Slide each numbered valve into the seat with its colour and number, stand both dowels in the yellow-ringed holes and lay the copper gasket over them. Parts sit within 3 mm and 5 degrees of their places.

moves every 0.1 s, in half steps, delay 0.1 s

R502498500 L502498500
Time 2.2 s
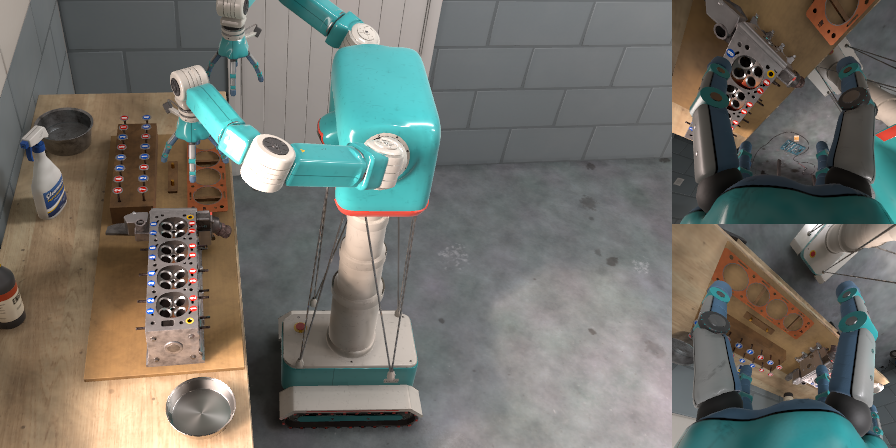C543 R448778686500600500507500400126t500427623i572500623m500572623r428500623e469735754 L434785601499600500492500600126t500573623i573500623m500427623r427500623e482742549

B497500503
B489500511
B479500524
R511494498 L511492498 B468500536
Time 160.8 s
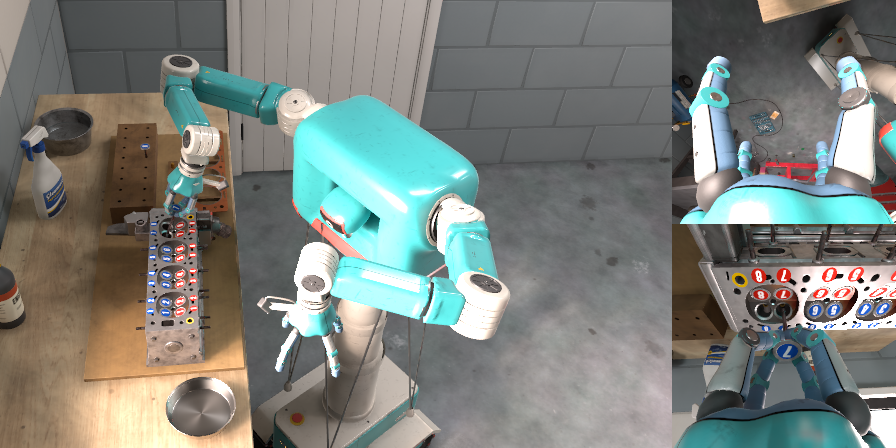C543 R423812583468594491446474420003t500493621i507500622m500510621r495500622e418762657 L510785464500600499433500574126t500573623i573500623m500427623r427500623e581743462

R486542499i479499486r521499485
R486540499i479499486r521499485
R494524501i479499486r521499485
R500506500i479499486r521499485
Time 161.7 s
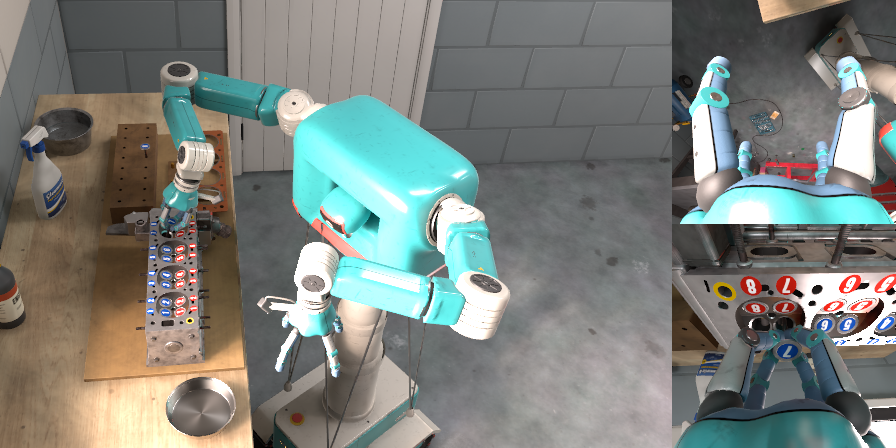C543 R420822583468594491446474420003t500493621i508500622m500510621r495500622e417768657 L510785464500600499433500574126t500573623i573500623m500427623r427500623e581743462

R500502500t500498500i502500500m500502500r498500500
R500502500t500497500i503500500m500503500r497500500
Rt500496500i504500500m500504500r496500500
R500500502t500487501i514500500m500514500r484500500
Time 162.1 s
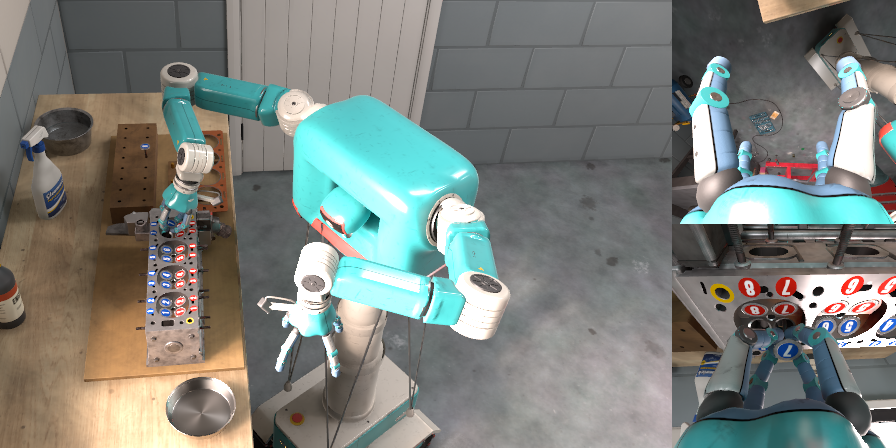C543 R420823583468594491446474420010t500490621i511500622m500513622r492500622e417769657 L510785464500600499433500574126t500573623i573500623m500427623r427500623e581743462

Rt500481502i520500501m500520501r478500501
R502494502t500483502m500516502
R504474509t500490501m500509501
R503458523500500498500t500496500
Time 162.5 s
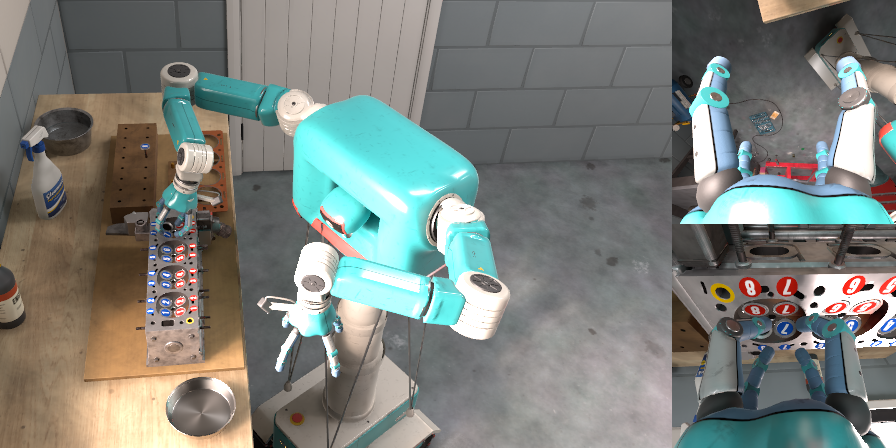C543 R420823583468594491446474420045t500471623i528500623m500530623r473500623e417769657 L510785464500600499433500574126t500573623i573500623m500427623r427500623e581743462

R487466561501500494500
R469486598502500490500t500499500
R459500616503500488500r499500500
R456504619504500489500
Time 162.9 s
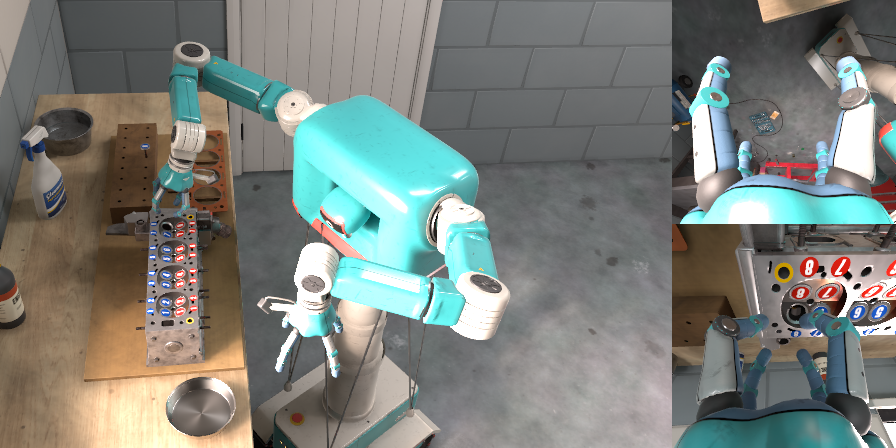C543 R415818598473596492445478420048t500469623i531500623m500531623r469500623e423761671 L510785464500600499433500574126t500573623i573500623m500427623r427500623e581743462

R454504619504500489500
R452506619503500488500
R454506619503500488500
R454506619504500489500
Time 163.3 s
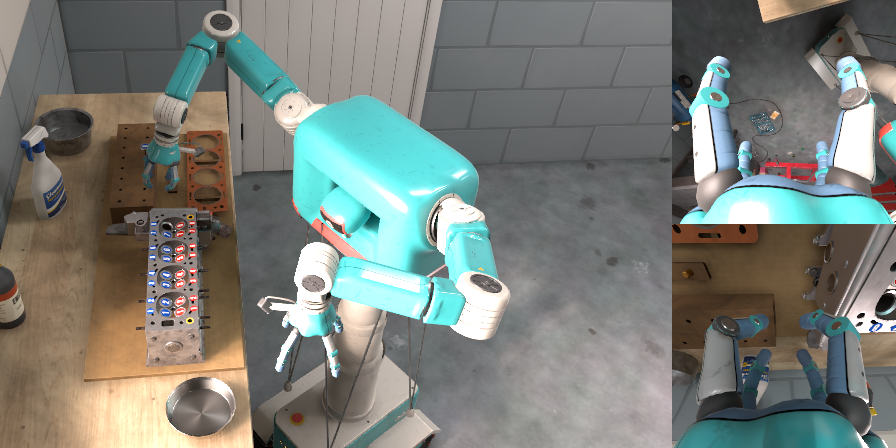C543 R405819624482598494443485420049t500469623i531500623m500531623r469500623e439748691 L510785464500600499433500574126t500573623i573500623m500427623r427500623e580743462

R454506619504500489500
R454508619505500487500e533484517
R454508619504500489500e520496512
R452508619503500488500
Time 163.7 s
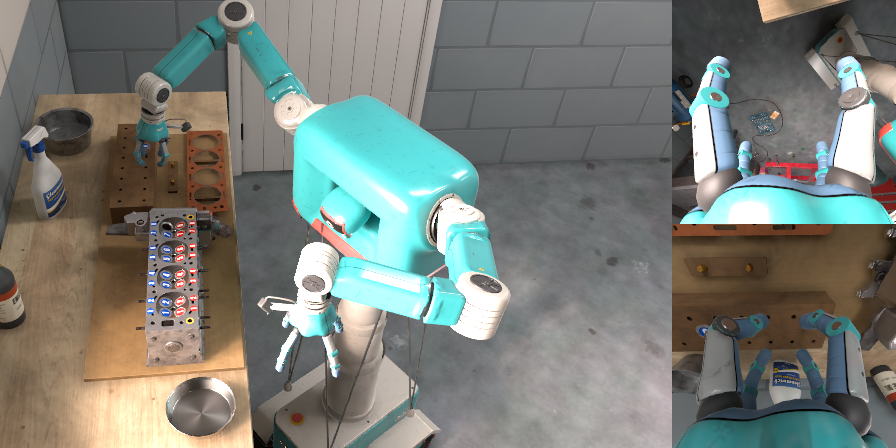C543 R396821650491600497441493420049t500469623i531500623m500531623r469500623e450741696 L510785464500600499433500574126t500573623i573500623m500427623r427500623e580744462

R455512615504500489500
R461518604504498489500
R475530570
R489538532502500498500
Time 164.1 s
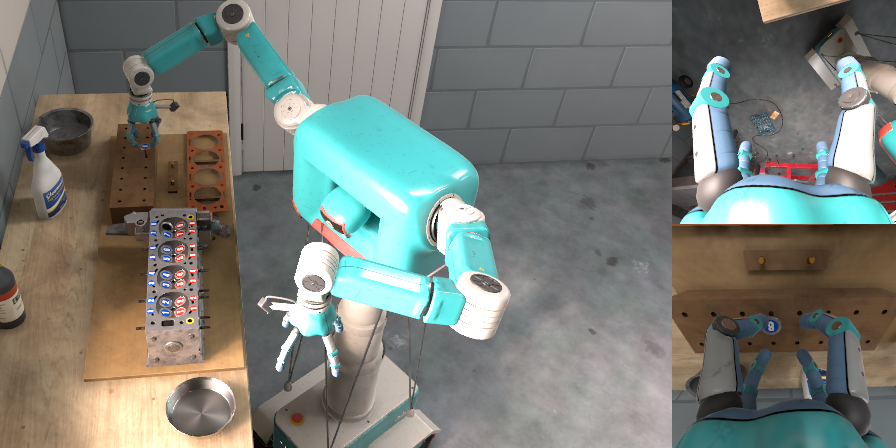C543 R386825674500600499441499419049t500469623i531500623m500531623r469500623e450742697 L510785464499600499433500574126t500573623i573500623m500427623r427500623e581743462

R498526510
hold
R500498500500500500500
hold
hold
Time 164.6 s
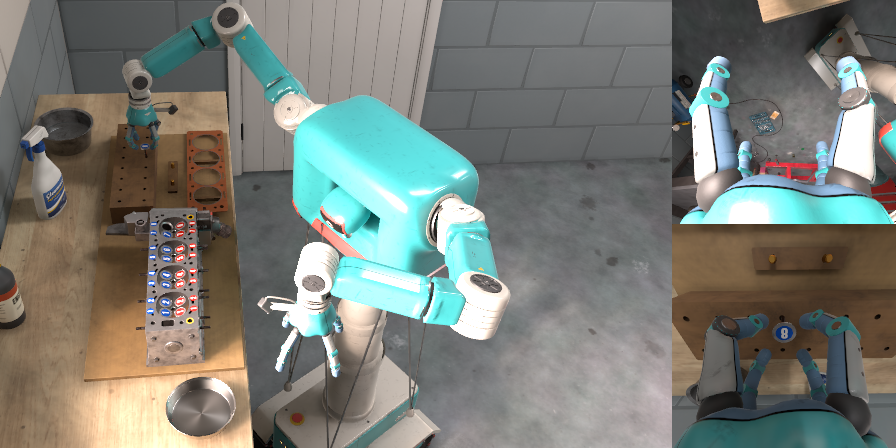C543 R386830676500600500441500419049t500469623i531500623m500531623r469500623e447744696 L510785464500600499433500574126t500573623i573500623m500427623r427500623e581743462

hold
hold
R502498498
hold
R500498500
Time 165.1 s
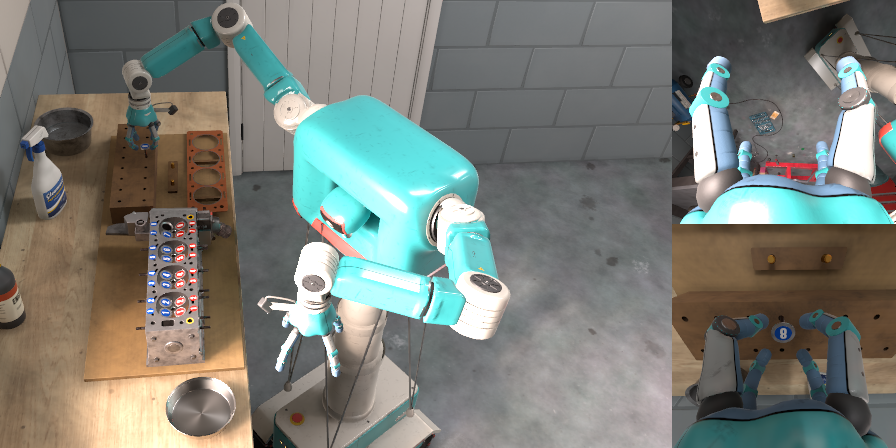C543 R386830676500600500441500419049t500469623i531500623m500531623r469500623e447744696 L510785464500600499433500574126t500573623i573500623m500427623r427500623e581743462

hold
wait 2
R502512502t500505500i495500500m500495500r505500500
R500528502
R500530502t500505500i495500500r505500500
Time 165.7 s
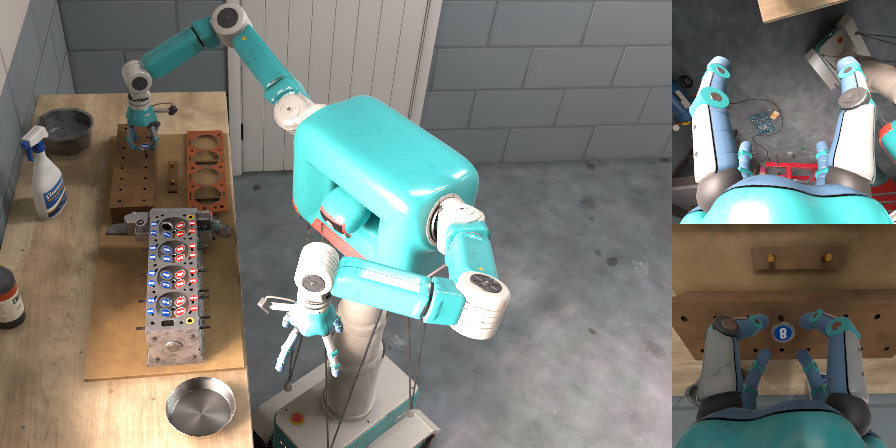C543 R386831676500600500441500419047t500470623i530500623m500531623r469500623e447745696 L510785464499600499433500574126t500573623i573500623m500427623r427500623e580743462

R500524502t500505500i495500500m500495500r505500500
R502514500t500505500i495500500m500495500r505500500
Rt500505500i495500500r505500500
Rt500505500i495500500m500495500r506500500
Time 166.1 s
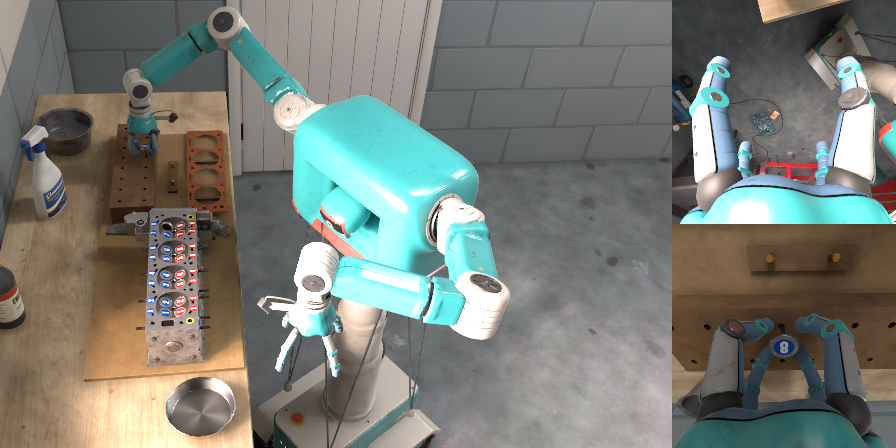C543 R385837676500600500441500419035t500477623i524500623m500525623r476500623e445747695 L510785464500600499433500574126t500573623i573500623m500427623r427500623e581743462

Rt500505500i495500500m500495500r506500500
Rt500505500i495500500m500495500r506500500
Rt500505500i495500500m500495500r506500500
Rt500505500i494500500m500495500r506500500
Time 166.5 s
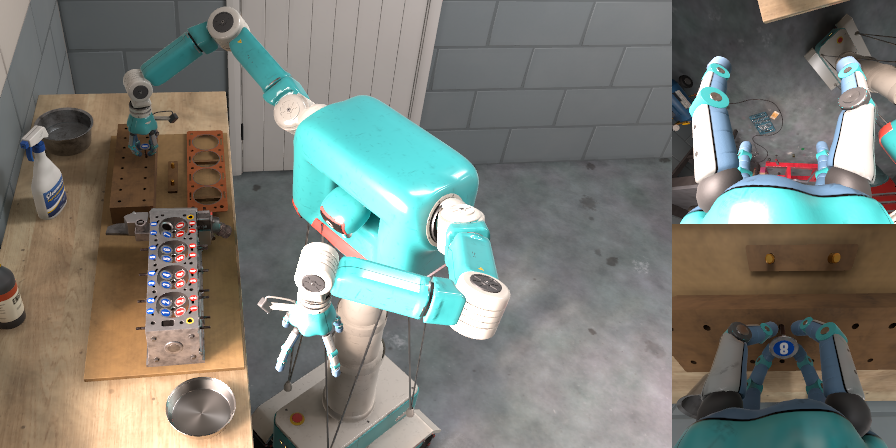C543 R385837676500600500441500419023t500483623i519500623m500519623r482500624e445747695 L510785464500600499433500574126t500573623i573500623m500427623r427500623e581743462

R502488500t500505500i494500500m500495500r506500500
R502462502t500505500i494500500m500495500r506500500
R500436500t500505500i494500500m500495500r506500500
R502410500t500500499i494500500m500499500r507500500
